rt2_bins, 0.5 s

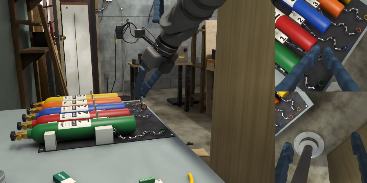R 440 -501 1143, 0 0 -100, -35 -94 0, 124. L 565 -171 912, 35 -46 -82, -80 -60 -1, 6. Camera 655 577 1089, -11 -97 -23, -99 11 -2

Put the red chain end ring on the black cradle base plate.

0 128 128 128 128 128 128 0 112 128 84 128 128 94 242
